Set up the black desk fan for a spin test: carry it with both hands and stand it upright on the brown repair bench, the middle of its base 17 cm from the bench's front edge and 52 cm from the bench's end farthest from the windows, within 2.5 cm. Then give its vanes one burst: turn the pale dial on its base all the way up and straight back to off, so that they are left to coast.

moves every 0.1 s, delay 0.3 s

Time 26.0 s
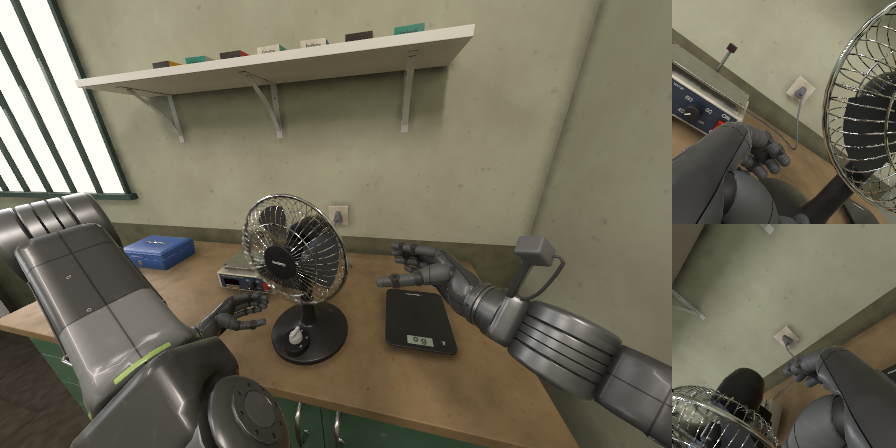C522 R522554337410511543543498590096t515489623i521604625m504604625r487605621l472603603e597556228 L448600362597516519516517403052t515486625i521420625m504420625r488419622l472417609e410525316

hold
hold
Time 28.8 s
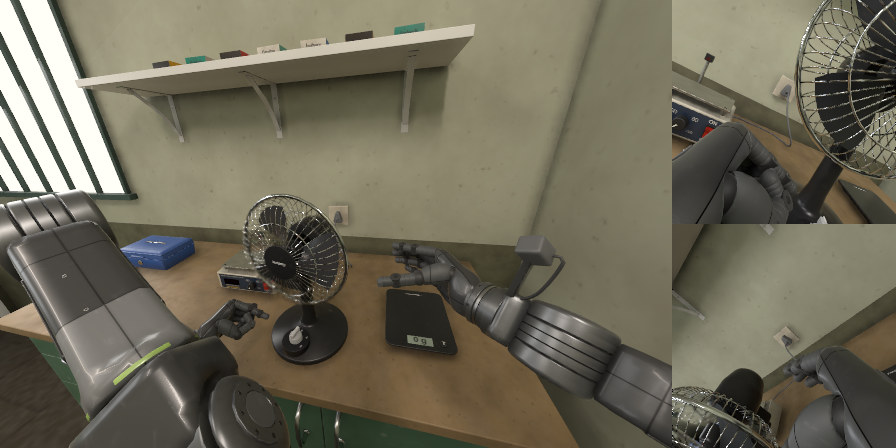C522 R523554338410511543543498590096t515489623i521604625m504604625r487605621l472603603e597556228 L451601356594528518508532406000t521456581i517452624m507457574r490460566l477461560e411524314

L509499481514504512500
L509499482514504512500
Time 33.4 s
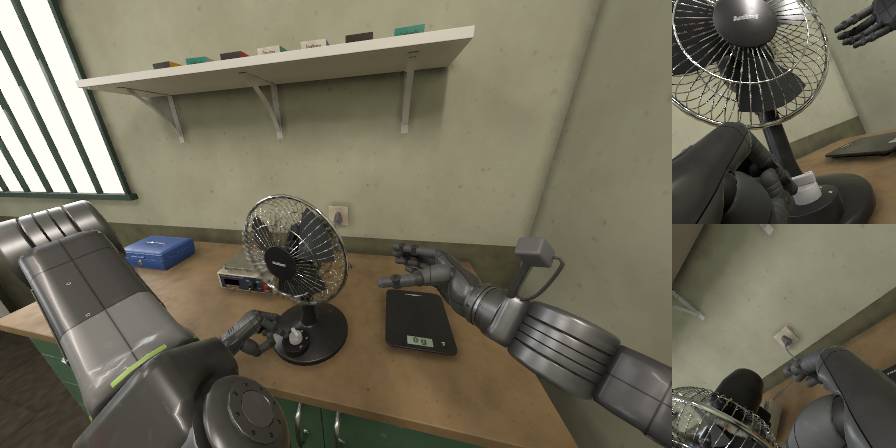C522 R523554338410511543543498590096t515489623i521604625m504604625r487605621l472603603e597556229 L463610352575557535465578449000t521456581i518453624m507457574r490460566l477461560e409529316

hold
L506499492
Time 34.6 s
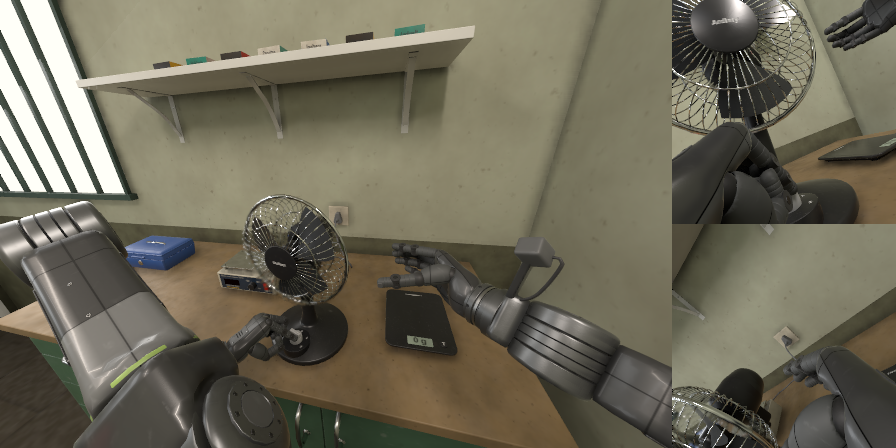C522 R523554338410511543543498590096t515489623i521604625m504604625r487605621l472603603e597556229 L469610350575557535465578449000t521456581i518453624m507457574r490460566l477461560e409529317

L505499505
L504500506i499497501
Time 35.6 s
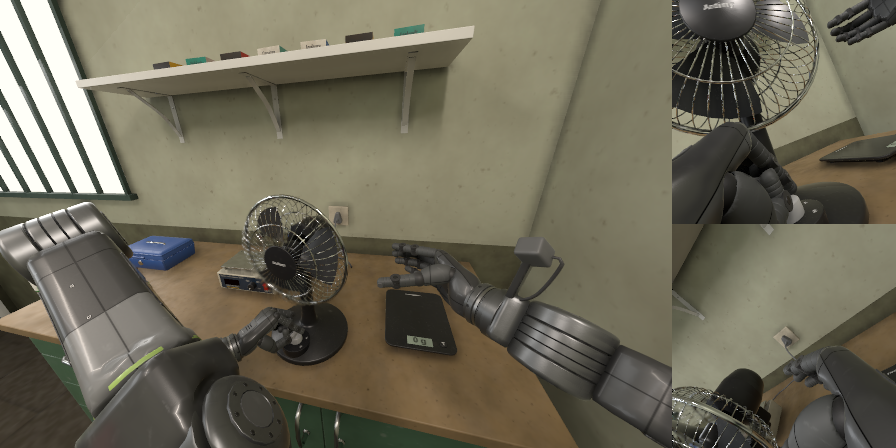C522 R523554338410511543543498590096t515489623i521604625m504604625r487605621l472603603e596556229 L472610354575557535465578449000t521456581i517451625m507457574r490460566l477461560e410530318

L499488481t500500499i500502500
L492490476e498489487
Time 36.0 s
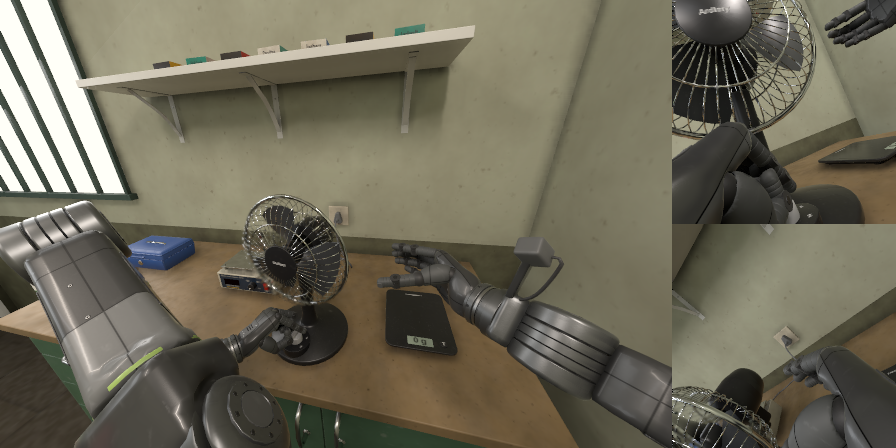C522 R523555338410511543543498590096t515489623i521604625m504604625r487605621l472603603e597556229 L473609352575557535465578449000t521456581i517450625m507457574r490460566l477461560e410529317

L480496480
L479496483
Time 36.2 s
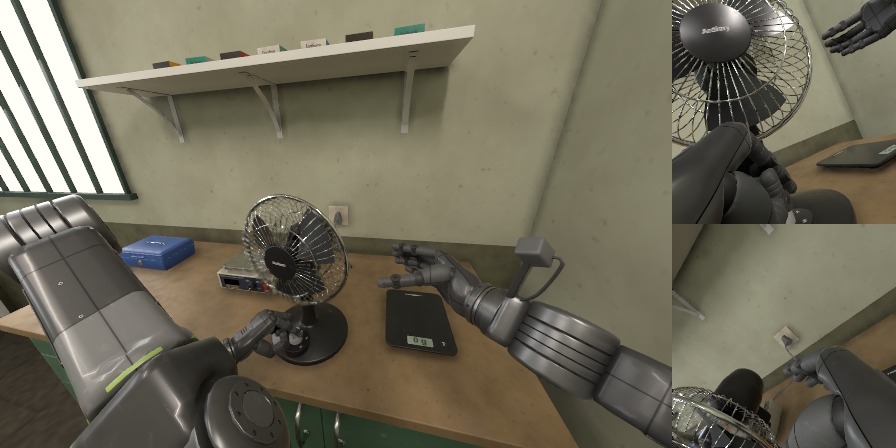C522 R523554338410511543543498590096t515489623i521604625m504604625r487605621l472603603e596556228 L471607348574557535465578449000t521456580i517452624m507457574r490460566l477461560e409526314

L480496485
L484497487
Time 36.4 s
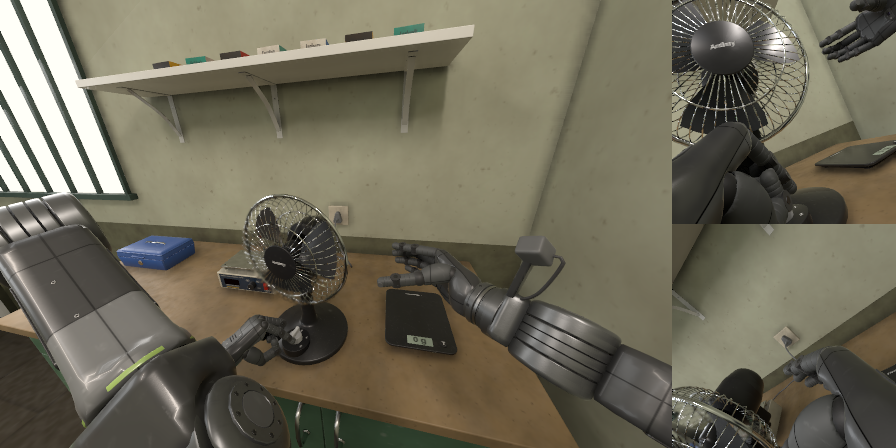C522 R523554338410511543543497590096t515489623i521604625m504604625r487605621l472603603e596556229 L468606343574557535465578449000t521456580i517452625m507457574r490460566l477461560e409525312

L489497490
L495498494
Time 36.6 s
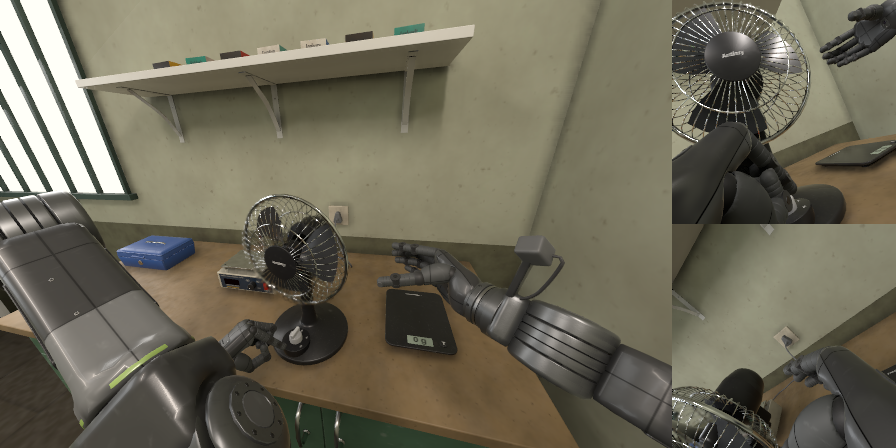C522 R523554338410511543543498590096t515489623i521604625m504604625r487605621l472603603e596556229 L463605339574557535465578449000t521456580i517452624m507457574r490460566l477461560e409523311

hold
hold
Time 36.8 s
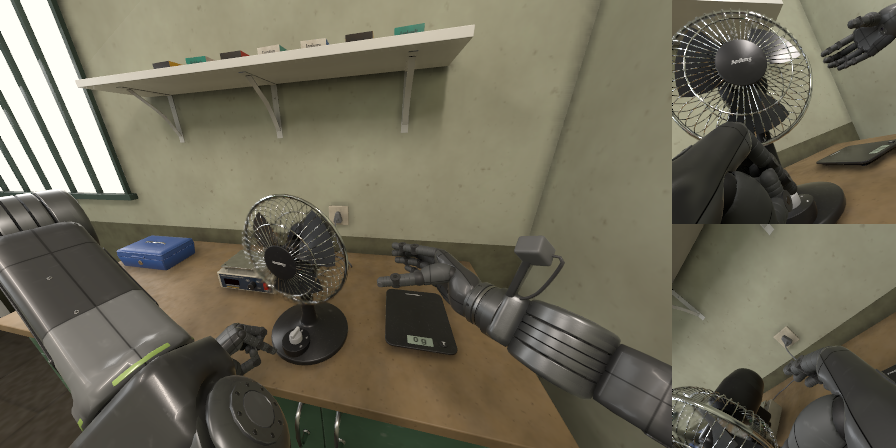C522 R523554338410511543543497590096t515489623i521604625m504604625r487605621l472603603e596556229 L459605336575557535465578449000t521456580i517453624m507457574r490460566l477461560e409522310

hold
hold
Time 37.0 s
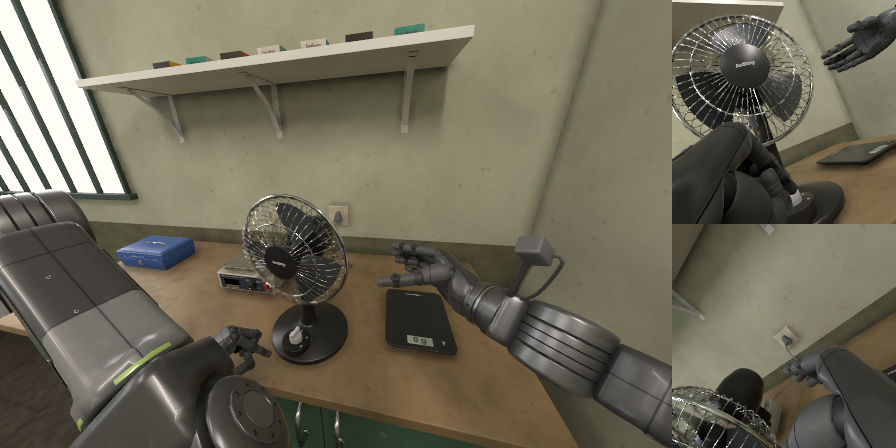C522 R523554338410511543543497590096t515489623i521604625m504604625r487605621l472603603e596556229 L457604335575557535465578449000t521456580i517453624m507457574r490460566l477461560e409522309

hold
hold
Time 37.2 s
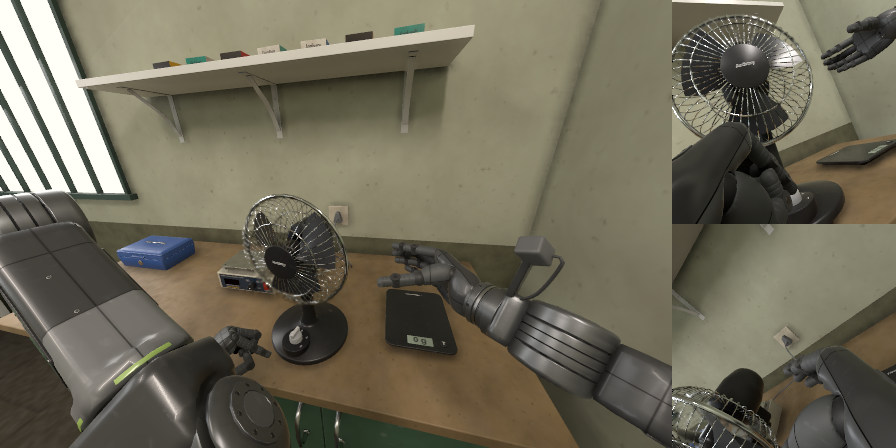C522 R523554338410511543543498590096t515489623i521604625m504604625r487605621l472603603e596556229 L457605335575557535465578449000t521456580i517453624m507457574r490460566l477461560e409522309

hold
hold
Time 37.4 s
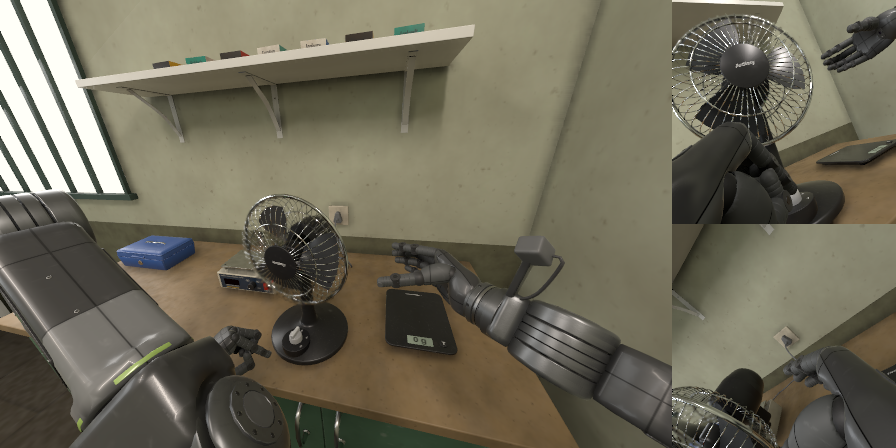C522 R523554338410511543543498590096t515489623i521604625m504604625r487605621l472603603e596556229 L458605335575557535465578449000t521456580i517453624m507457574r490460566l477461560e409522309

hold
hold
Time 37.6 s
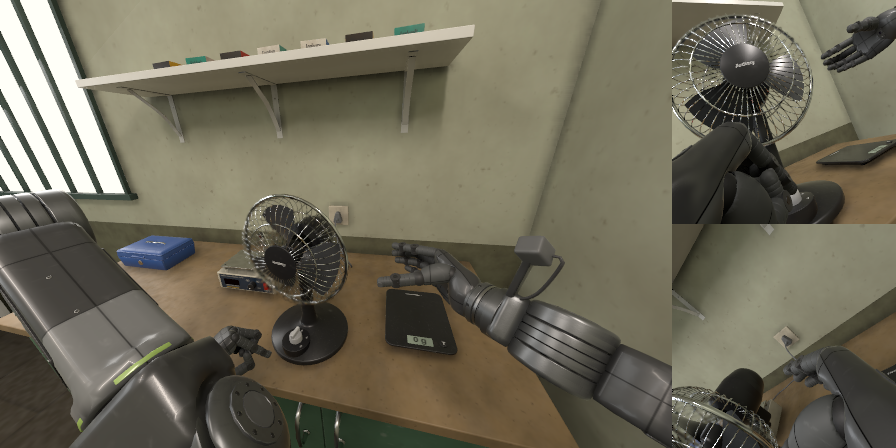C522 R523554338410511543543498590096t515489623i521604625m504604625r487605621l472603603e596556229 L458605335575557535465578449000t521456580i517453624m507457574r490460566l477461560e409522309

hold
hold
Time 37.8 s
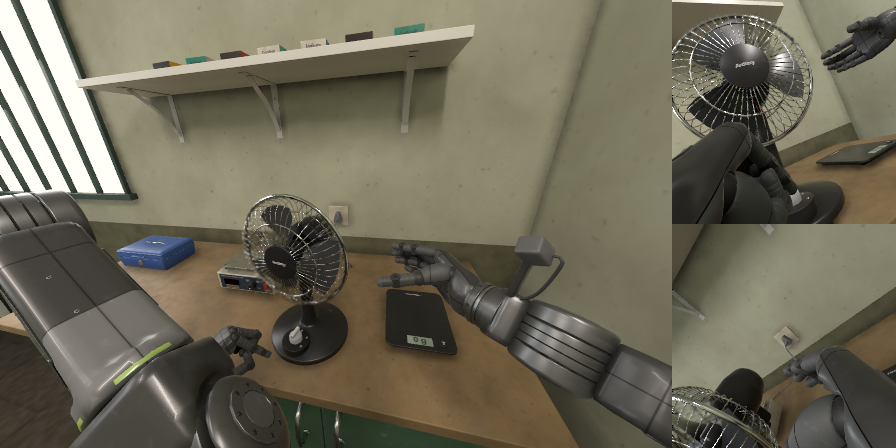C522 R523554338410511543543498590096t515489623i521604625m504604625r487605621l472603603e596556229 L458605335575557535465578449000t521456580i517453624m507457574r490460566l477461560e409522309

hold
hold
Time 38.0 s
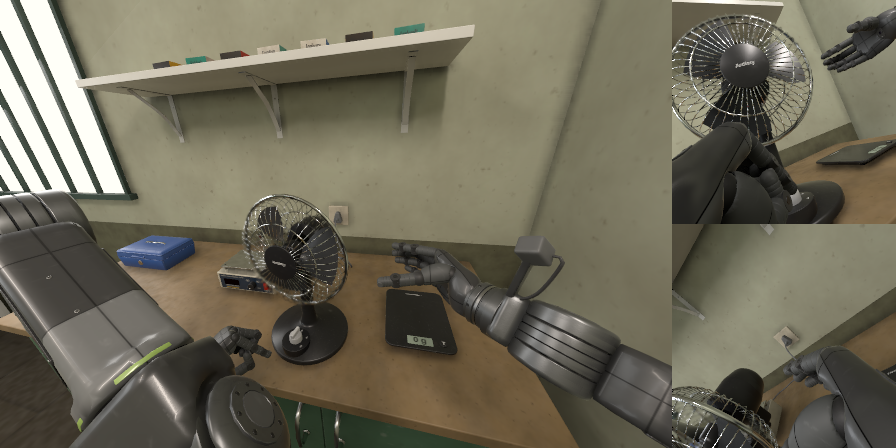C522 R523554338410511543543498590096t515489623i521604625m504604625r487605621l472603603e596556229 L458605335575557535465578449000t521456580i517453624m507457574r490460566l477461560e409522309

hold
hold
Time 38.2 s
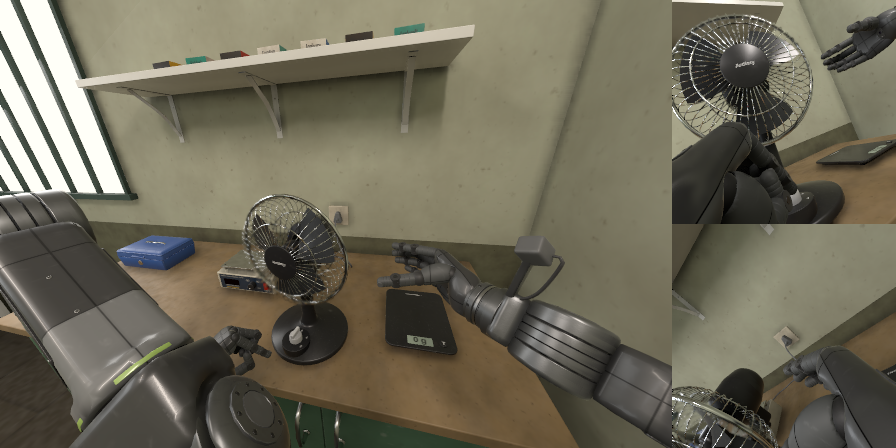C522 R523554338410511543543498590096t515489623i521604625m504604625r487605621l472603603e596556229 L458605335575557535465578449000t521456580i517453624m507457574r490460566l477461560e409522309

hold
hold
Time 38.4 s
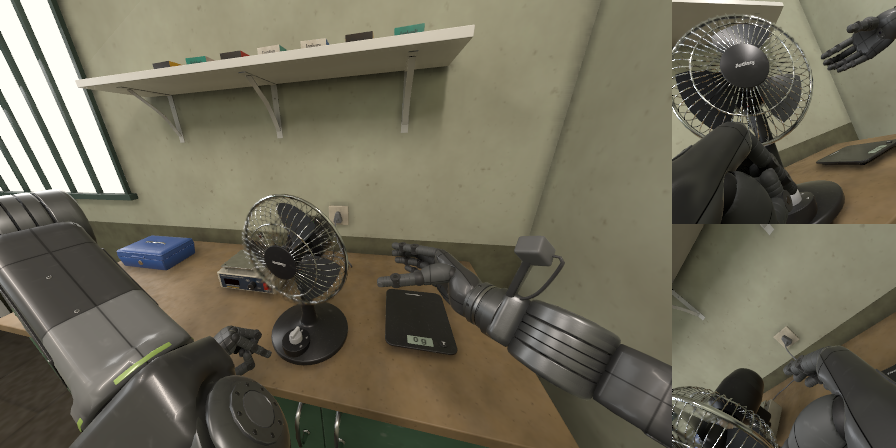C522 R523554338410511543543498590096t515489623i521604625m504604625r487605621l472603603e596556229 L458605335575557535465578449000t521456580i517453624m507457574r490460566l477461560e409522309

hold
hold
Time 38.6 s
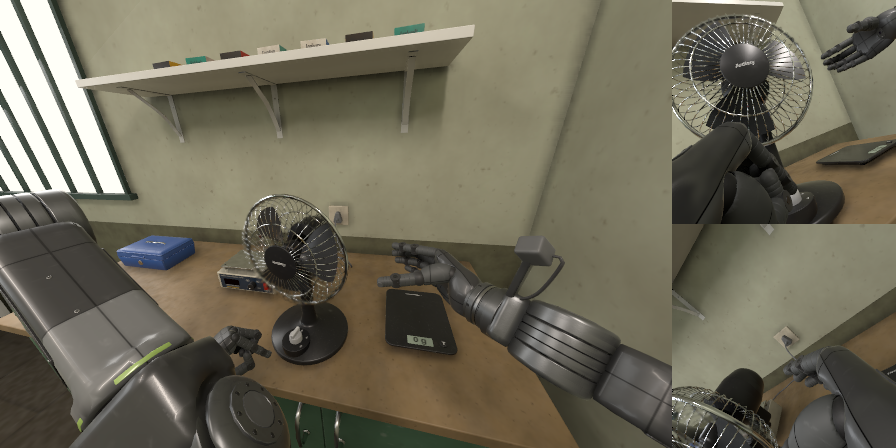C522 R523554338410511543543498590096t515489623i521604625m504604625r487605621l472603603e596556229 L458605335575557535465578449000t521456580i517453624m507457574r490460566l477461560e409522309

hold
hold
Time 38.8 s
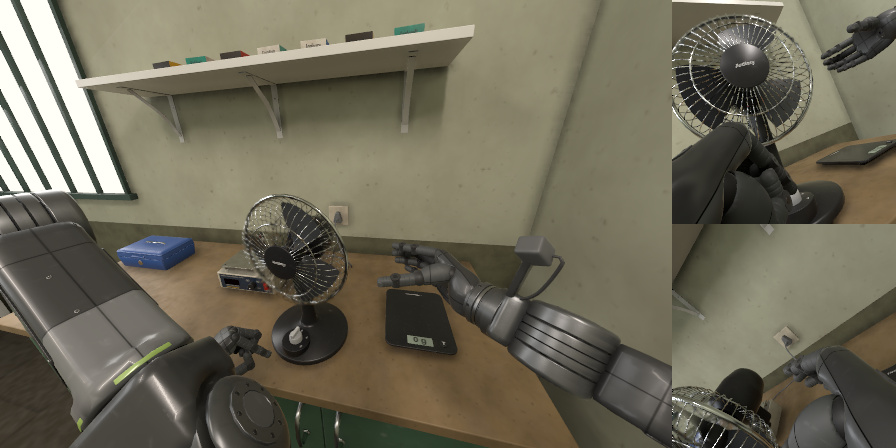C522 R523554338410511543543498590096t515489623i521604625m504604625r487605621l472603603e596556229 L458605335575557535465578449000t521456580i517453624m507457574r490460566l477461560e409522309

hold
hold
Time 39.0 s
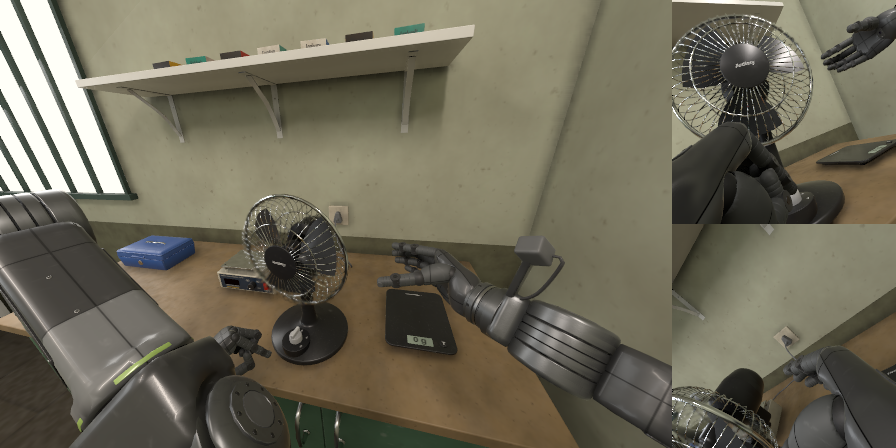C522 R523554338410511543543498590096t515489623i521604625m504604625r487605621l472603603e596556229 L458605335575557535465578449000t521456580i517453624m507457574r490460566l477461560e409522309

hold
hold
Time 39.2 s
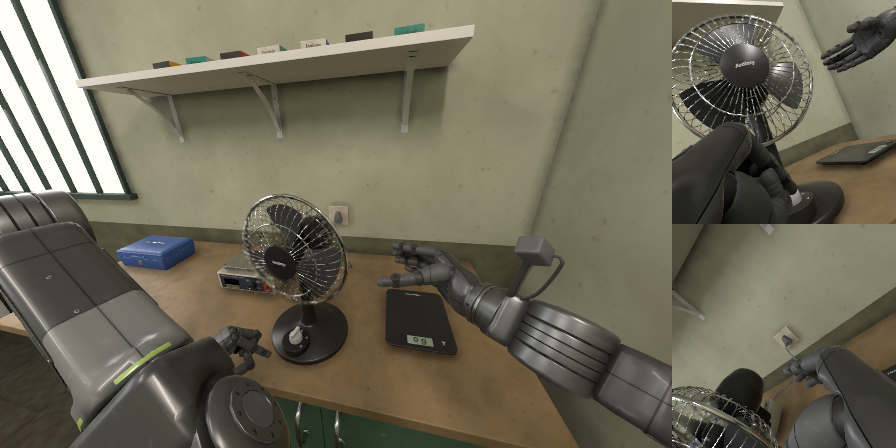C522 R523554338410511543543498590096t515489623i521604625m504604625r487605621l472603603e596556229 L458605335575557535465578449000t521456580i517453624m507457574r490460566l477461560e409522309

hold
hold
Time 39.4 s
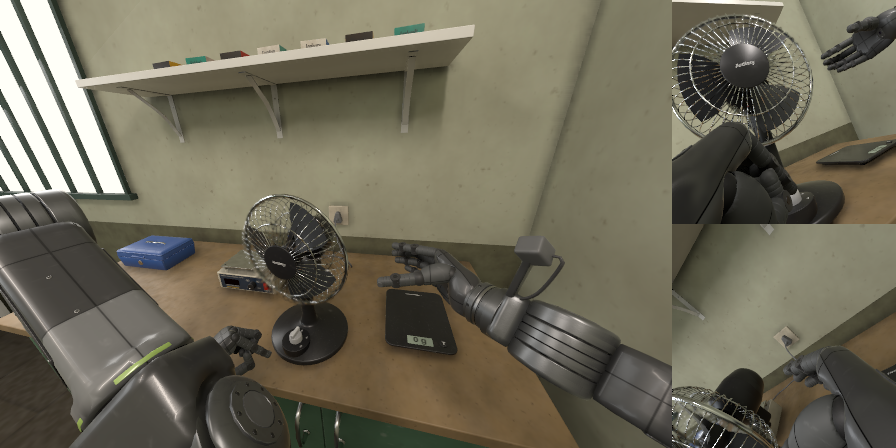C522 R523554338410511543543498590096t515489623i521604625m504604625r487605621l472603603e596556229 L458605335575557535465578449000t521456580i517453624m507457574r490460566l477461560e409522309

done
